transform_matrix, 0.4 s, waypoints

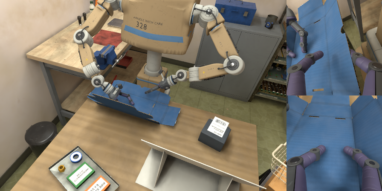R 383 -7 16, -3 83 -56, 100 4 0, 36, tips 0 -26 146, 0 27 147. L 240 55 40, 18 -76 -62, -91 11 -41, 47, tips 0 34 146, 0 -30 147. Base. Camera 1158 335 887, -69 -24 -68, -36 93 4
right matrix: -0.020 0.999 -0.032 0.383 0.558 0.038 0.829 -0.007 0.830 -0.001 -0.558 0.016; gripper: 0.036; thumb: 0.000 -0.026 0.146; index: 0.000 0.027 0.147
left matrix: -0.380 -0.907 0.183 0.240 -0.638 0.114 -0.762 0.055 0.670 -0.406 -0.622 0.040; gripper: 0.047; thumb: 0.000 0.034 0.146; index: 0.000 -0.030 0.147
base: 0.000 0.000 0.000

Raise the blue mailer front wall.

right matrix: -0.020 0.999 -0.028 0.382 0.571 0.034 0.820 -0.008 0.821 0.001 -0.571 0.007; gripper: 0.035; thumb: 0.000 -0.024 0.146
left matrix: -0.053 -0.998 0.019 0.286 -0.592 0.016 -0.806 0.057 0.804 -0.054 -0.592 0.062; gripper: 0.031; thumb: 0.000 0.025 0.145; index: 0.000 -0.030 0.146
